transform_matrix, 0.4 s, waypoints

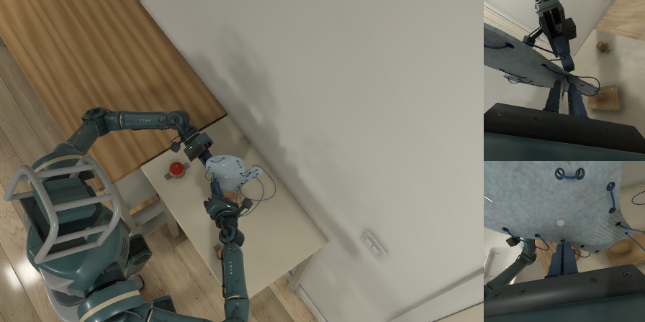R 465 41 178, 18 94 -30, 62 -35 -70, 2. L 488 89 179, 19 -94 -30, -37 21 -91, 15. Base. Camera 205 -553 1754, 22 36 -91, 89 -45 3
right matrix: 0.762 0.620 0.185 0.465 0.054 -0.346 0.937 0.041 0.645 -0.704 -0.297 0.178; gripper: 0.002
left matrix: -0.910 -0.367 0.194 0.488 -0.284 0.210 -0.936 0.089 0.303 -0.906 -0.295 0.179; gripper: 0.015
base: 0.000 0.000 0.000

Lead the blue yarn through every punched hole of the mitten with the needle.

right matrix: 0.763 0.620 0.183 0.438 0.056 -0.346 0.936 -0.009 0.644 -0.704 -0.299 0.181; gripper: 0.000
left matrix: -0.910 -0.367 0.193 0.502 -0.283 0.210 -0.936 0.111 0.303 -0.906 -0.295 0.168
